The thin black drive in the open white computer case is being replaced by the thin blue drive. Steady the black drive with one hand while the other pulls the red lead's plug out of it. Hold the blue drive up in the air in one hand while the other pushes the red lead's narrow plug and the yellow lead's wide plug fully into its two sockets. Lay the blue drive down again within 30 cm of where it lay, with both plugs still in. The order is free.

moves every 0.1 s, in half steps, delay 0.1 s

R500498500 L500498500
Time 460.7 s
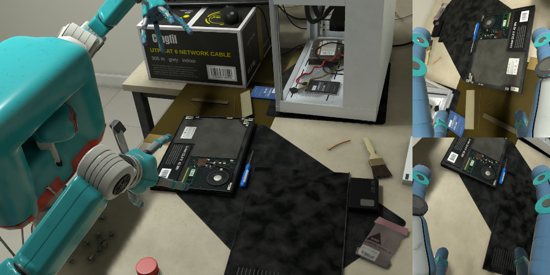C536 R454666445518565574585528455126t500427623i572500623m500572623r428500623e392668372 L454664595533559426412489453126t500573623i573500623m500427623r427500623e381679640

hold
L500496496496500502500
L501492490490500505500
L503488482485500509500
L506486474479500513500
L508482468473498516500
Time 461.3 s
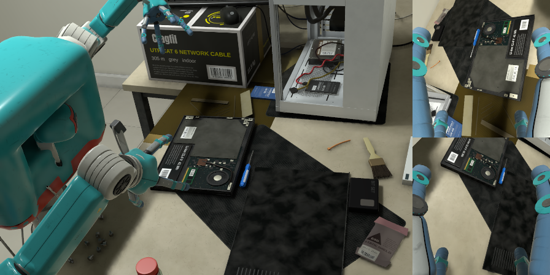C536 R454666445517565574585529455126t500427623i572500623m500572623r428500623e392668372 L454662593530555422413483454126t500573623i573500623m500427623r427500623e382679640

L508478466469498522500
L508472462462500528500
L513468459458500535500
L515462457453500541500
L517458459451502549500e524498503
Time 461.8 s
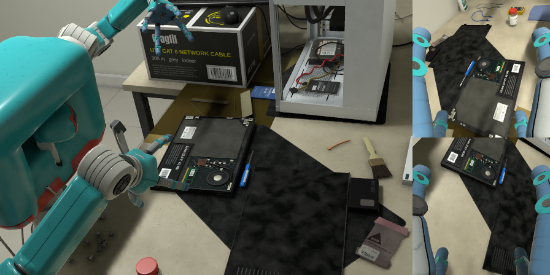C536 R454666445517565574585528455126t500427623i572500623m500572623r428500623e392668372 L458655581519530406424444467126t500573623i573500623m500427623r427500623e389680640

L520454461448502559500
L528452466446504569500
L536452472443506575500
L546454477443508585500
L555460481444512593500
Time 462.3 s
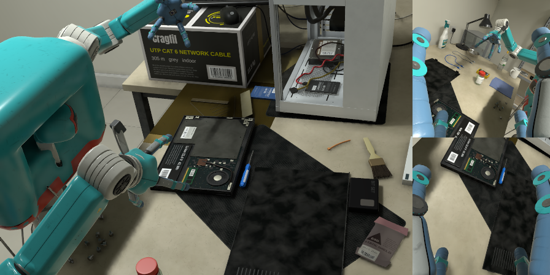C536 R454666445518565574585528455126t500427623i572500623m500572623r428500623e392668372 L466641572510486401475404511126t500573623i573500623m500427623r427500623e398679641

L567470486444514601500
L581482489443516609500
L593500490445520615500
L601524490444522623500
L607548491444520627500
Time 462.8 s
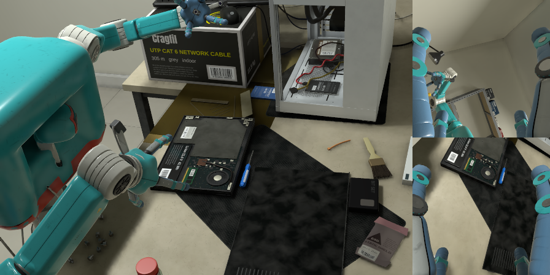C536 R454666445518565574585528455126t500427623i572500623m500572623r428500623e392668372 L486636568526455415560438551126t500573623i573500623m500427623r427500623e407678640

L605574488446518631500
L601600482446518635500
L592620470448514635500
L577620453458508626500
L558604439473506607500
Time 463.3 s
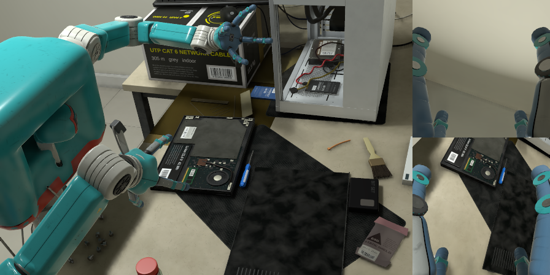C536 R454666445518565574585528455126t500427623i572500623m500572623r428500623e392668372 L515660564565471429568563537126t500573623i573500623m500427623r427500623e419675639

L540580434487504585500
L528564440498500572500
L519558451502496566500
L512556465506494564500e553456479
L505552478510490563500e549446481
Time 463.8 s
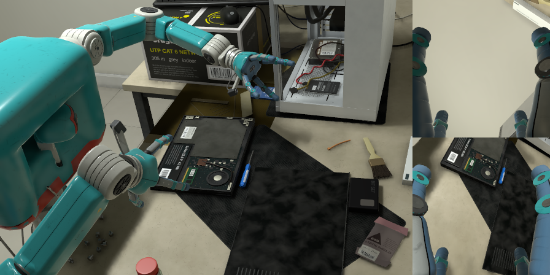C536 R454666445518565574585528455126t500427623i572500623m500572623r428500623e392668372 L527685548570519431498597524126t500573623i573500623m500427623r427500623e436668633

L498548494512484559500e541448482
L494544508513480555500e533450484
L493536522515476553500e529448484
L488528533517472551500e521446489
L483522543517470547500e517450489
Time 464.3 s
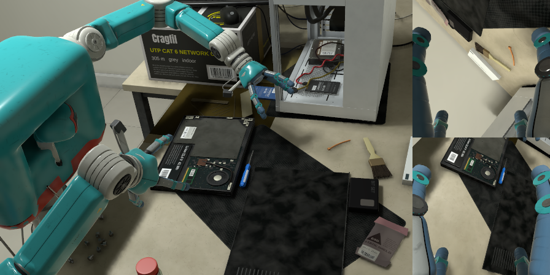C536 R454666445518565574585528455126t500427623i572500623m500572623r428500623e392667372 L527699547557561445443578527126t500573623i573500623m500427623r427500623e447654628

R498496500 L481516549515468545500e510454493
Re496494498 L477506555516466541500e506454492
L472504556516466537500e502460494
L472498558514464535500e498462496
L472492556514466533500e496464498
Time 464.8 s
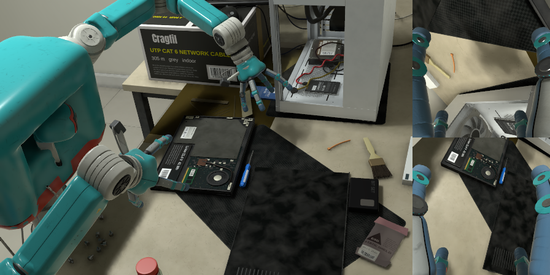C536 R454666445517565574585529455126t500427623i572500623m500572623r428500623e392667372 L521705561539587471411544512126t500573623i573500623m500427623r427500623e449641626

L469488554512468529500e494470500
L467486550512468527500e492474502
L467488546511470525500e492480502
L469486542509472523500e492482502
L470484536507474520500e490478501
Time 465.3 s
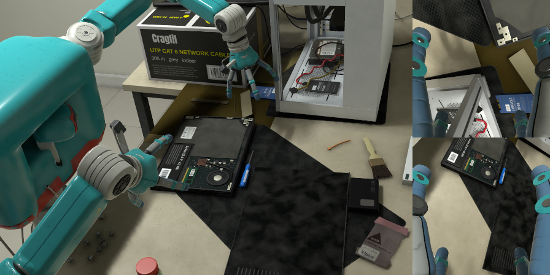C536 R454666445517565574585529455126t500427623i572500623m500572623r428500623e392667372 L512702576519598490403518485126t500573623i573500623m500427623r427500623e447633626

L470484532507478516500
L474486526507480514500
L477490523505484512500
L481490517503488510500
L485490513502490508500
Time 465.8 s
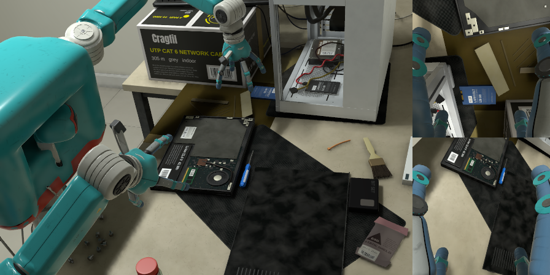C536 R454666445517565574585529455126t500427623i572500623m500572623r428500623e392667372 L504699585505600499406504466126t500573623i573500623m500427623r427500623e445629627

L489492509502492506500
Le500492498
hold
hold
L498498502
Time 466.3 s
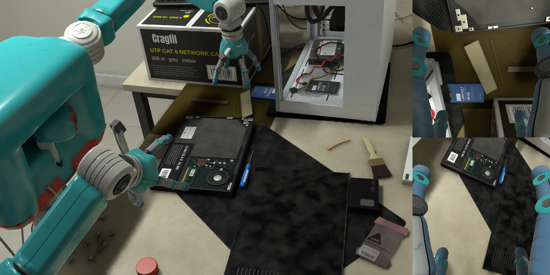C536 R454665444517565574585529455126t500427623i572500623m500572623r428500623e392667372 L502698587500600500408500461126t500573623i573500623m500427623r427500623e444628627

hold
hold
hold
L498496500
L498494502
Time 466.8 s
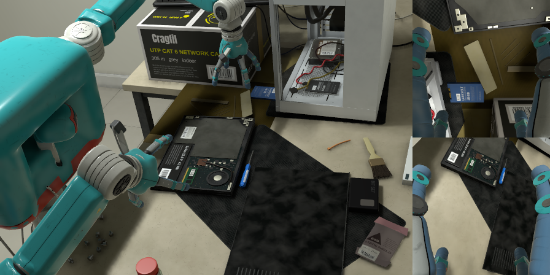C536 R454666445517565574585529455126t500427623i572500623m500572623r428500623e392667372 L502698587500600500408500461126t500573623i573500623m500427623r427500623e444628627

hold
hold
L502500502t500499500i499500500m500501500r501500500
L513510519t500495500i495500500m500505500r505500500
L526522538
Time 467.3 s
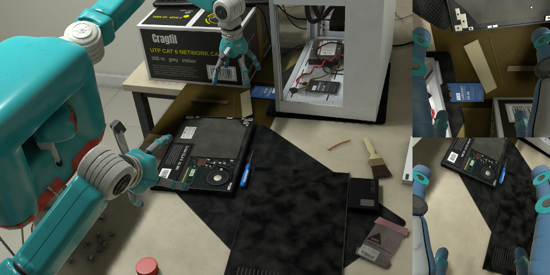C536 R454666445517565574585529455126t500427623i572500623m500572623r428500623e392667372 L502698587500600500408500461126t500573623i573500623m500428623r427500623e444628627

L535530552t500495500i495500500m500504500r505500500
L538534558t500498501i496500501m500504501r504500501
L540536561t500489502i483500503m500517503r517500503
L542536563t500498501i495500501m500504501r505500501
L542540559t500491502i485500502m500515502r515500502
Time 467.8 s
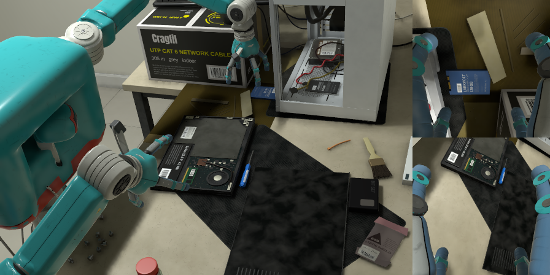C536 R454666445517565574585529455126t500427623i572500623m500572623r428500623e392667372 L511707601500600500408500461115t500565624i563500624m500437625r437500624e447632626

L541544555t500505499i508500498m500492498r492500498
L535544546t500504498
L528540534
L522532525m500495498
L515524519
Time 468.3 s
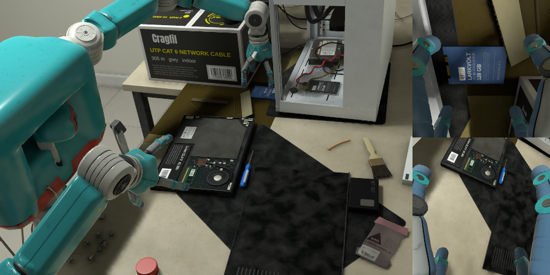C536 R454666445517565574585529455126t500427623i572500623m500572623r428500623e392667372 L522719615500600500408500461116t500565624i564500624m500436624r436500624e454640622

L507512510
L502502502500500500500
hold
hold
L488508501504500508500
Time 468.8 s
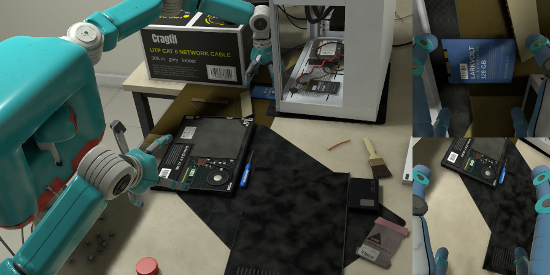C536 R454666445517565574585529455126t500427623i572500623m500572623r428500623e392667372 L524723617500600500408500461118t500566623i565500624m500434623r435500624e457644620

L478520503507500518500
L476526503509500521500e519512479
L478524503509500519500
L486510501505500512500
L492502502
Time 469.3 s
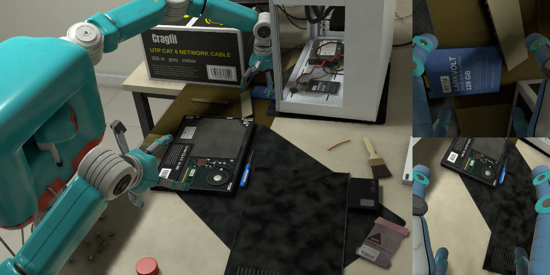C536 R454666445517565574585529455126t500427623i572500623m500572623r428500623e392667372 L519728618486599506409489460118t500566623i565500624m500434623r435500624e460647616

hold
hold
hold
L500502500
L500506500
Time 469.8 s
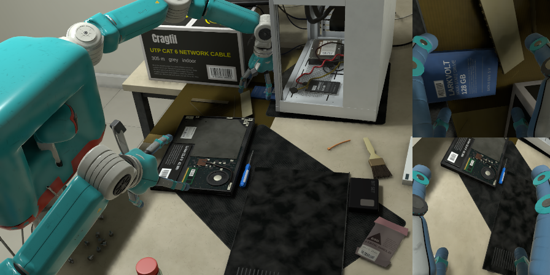C536 R454666445517565574585529455126t500427623i572500623m500572623r428500623e392667372 L518729618484598506409487460118t500566623i565500624m500434623r435500624e461647616

L500508500
L498508502
L498508500
L498508500
L498506500
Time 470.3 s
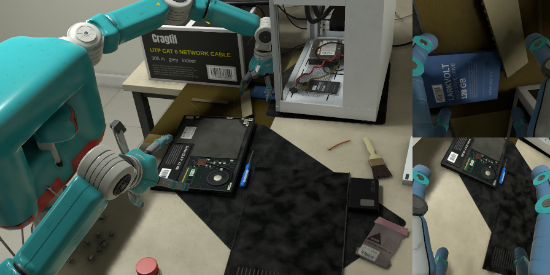C536 R454666445517565574585529455126t500427623i572500623m500572623r428500623e392667372 L518732618484598506409487460118t500566623i565500623m500434623r435500624e461649615

L498496500
hold
hold
hold
hold
